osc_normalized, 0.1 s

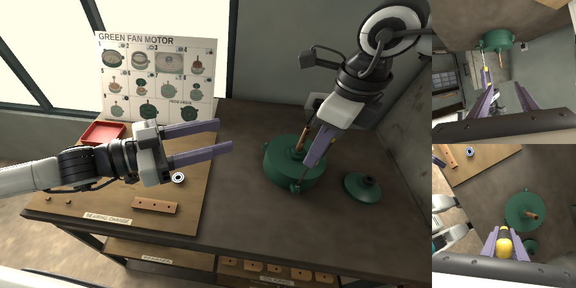R 459 -137 180, -1 1 -100, 85 -52 -1, 29. L 437 70 224, 54 -84 -6, 84 54 0, 60. Base. Head 12 49. Camera 146 17 533, 64 14 -75, 21 -98 0

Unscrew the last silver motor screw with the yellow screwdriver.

[0.000, 0.000, 0.000, 0.000, 0.000, -0.355, 1.00, 0.000, 0.000, 0.000, 0.000, 0.000, 0.000, 0.07, 0.000, 0.000, 0.000, 0.000, 0.000]
